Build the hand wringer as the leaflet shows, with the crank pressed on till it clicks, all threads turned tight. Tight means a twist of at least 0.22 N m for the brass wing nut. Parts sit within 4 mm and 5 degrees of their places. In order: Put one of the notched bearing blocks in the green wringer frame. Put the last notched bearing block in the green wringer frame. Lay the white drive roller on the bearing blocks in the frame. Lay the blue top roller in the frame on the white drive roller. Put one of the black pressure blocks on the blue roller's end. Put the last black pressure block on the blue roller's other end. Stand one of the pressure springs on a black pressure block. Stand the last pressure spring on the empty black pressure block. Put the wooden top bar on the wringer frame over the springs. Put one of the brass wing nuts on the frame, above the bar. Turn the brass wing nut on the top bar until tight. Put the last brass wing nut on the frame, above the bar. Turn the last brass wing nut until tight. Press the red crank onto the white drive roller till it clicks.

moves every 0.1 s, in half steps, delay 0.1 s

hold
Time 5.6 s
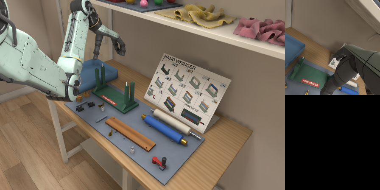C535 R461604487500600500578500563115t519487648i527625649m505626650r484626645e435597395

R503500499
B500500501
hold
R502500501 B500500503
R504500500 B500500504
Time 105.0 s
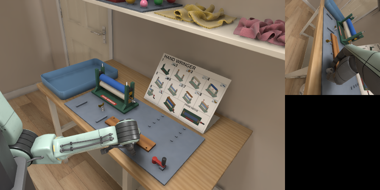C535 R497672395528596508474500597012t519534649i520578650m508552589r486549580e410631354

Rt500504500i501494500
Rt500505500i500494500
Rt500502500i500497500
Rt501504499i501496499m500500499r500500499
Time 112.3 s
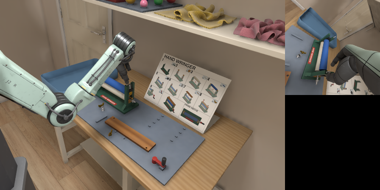C535 R483627466527596509463501593016t519532649i521581650m508553589r486548580e431617388

R444556496500532500500
R443564504500532500500
R442566506500534500500
R442566506503534499500
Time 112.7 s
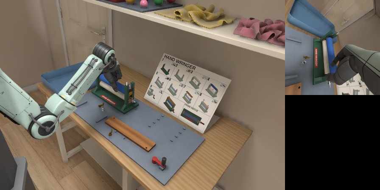C535 R471640466528596502488502599016t519532649i521581650m508553589r486548580e416625380

R442566506503532499500
R442568506503532499500
R444566507501532498500
R456554505501526498500
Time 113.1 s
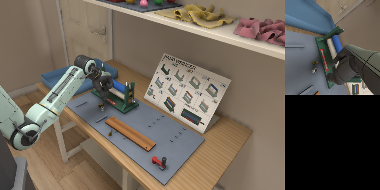C535 R458655467528596495514501599016t519532649i521581650m508553589r486548580e402630372

R471540502502518501500
R485522499502510501500
hold
R500500500
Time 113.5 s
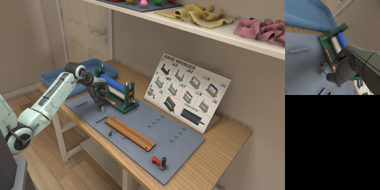C535 R452662467528596493526500597016t519532649i521581650m508553589r486548580e397631367

hold
R502504501
R504518500
R506534496
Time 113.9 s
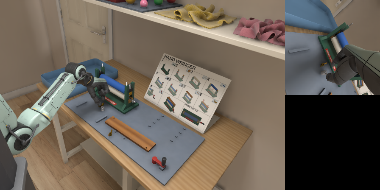C535 R453663467528596493526500597016t519532649i521581650m508553589r486548580e397631367

R506536496
R505530498
R503526499
R503524499
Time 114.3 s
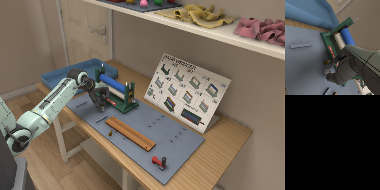C535 R454670466528596493526500597016t519532649i521581650m508553589r486548580e397632365

R503514499
R500504500
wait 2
Rt500503500i500497500
Rt500507500i500494500
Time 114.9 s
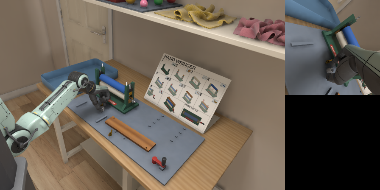C535 R454673466528596493526500597016t519532649i521581650m508553589r486548580e396632365

Ri500494500
Rt500506500i501494500
Rt500506500i501494500
Rt500506500i501494500
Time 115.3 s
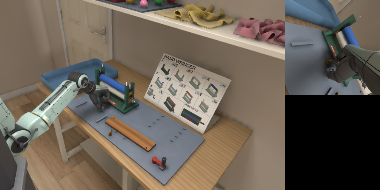C535 R454673466528596493526500597005t520539649i521574651m508553589r486548580e396632365

Rt500502499i500497499
Rt500505498i500494498m500500499r500500499
Rt501508497i501492497m500499496r500500496
hold
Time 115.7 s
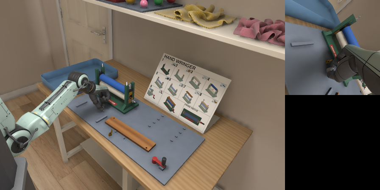C535 R454673466528596493526500597003t520540649i521572650m508553589r486548579e396632365

Rt500509498i501491498m500500496r500500496
Rm500500496r500500497
Rm500500496r500500497
Rm500500496r500501497
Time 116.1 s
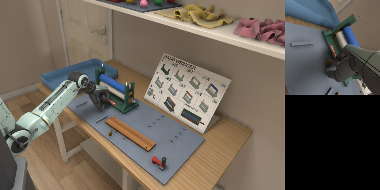C535 R454673466528596493526500597002t519541649i521572651m508552583r486548574e396632365

R500496500m500500496r500501497
R500472500
R501446503498498499500t501508497m500500496r500501497
R496432518498490499500
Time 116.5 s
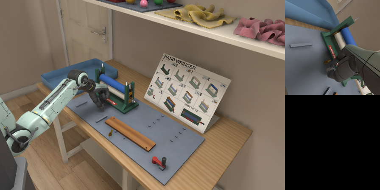C535 R454670466528596493526500597002t519541649i521572651m508552579r486549571e396632365

R489428534499480502500
R484430554499472502500m500502499r500502498
R482432570500466500500
R479434578500462500500
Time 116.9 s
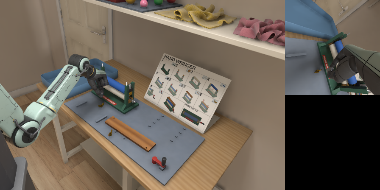C535 R452653476529596497509500600003t519541648i521572651m508554576r486551568e401630374

R479434578499462502500
R480434576499464502500
R480434576502462501500
R480434576502462501500
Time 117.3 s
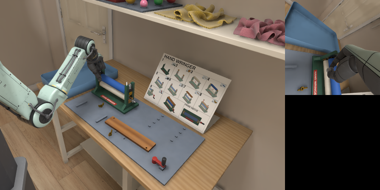C535 R447638493529596505480501598003t519541648i521572651m508554576r486552567e408623391

R482436577502464501500
R485450573499466502500
R489468564499472502500
R497500542502484501500
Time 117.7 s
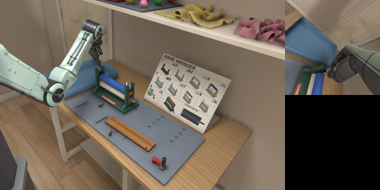C535 R443626510526596512454501589003t519541648i521572651m508554576r486552567e415612408

R505528521502494501500
R504526506
hold
hold
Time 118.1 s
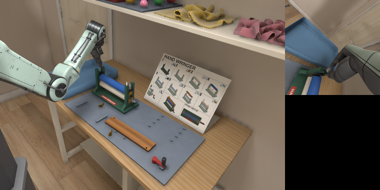C535 R444629515525596514450501586003t519541648i521572651m508554576r486552567e417609412

hold
R503504497502500501500
R504508495504500501500
R503514497
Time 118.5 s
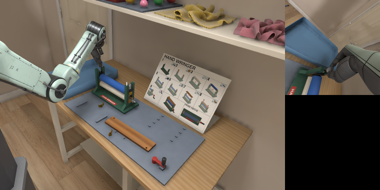C535 R444630514525596515450500587003t519541648i521572651m508554576r486552567e417610411

R501516498502500501500
R500520500
R500524500
R500526500
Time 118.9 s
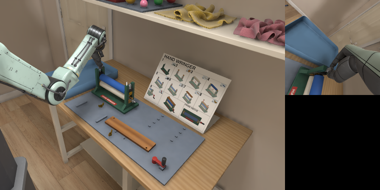C535 R444634514524596516450498587003t519541648i521572651m508554576r486552567e416611409

R500526500
R498516499
hold
hold
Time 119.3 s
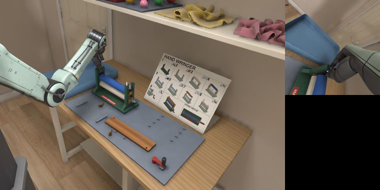C535 R444638514524596516450498587003t519541648i521572651m508554576r486552567e416612408

hold
Rt501506499i501493498
Rt500502499i500498499
Rt500499500i500501500
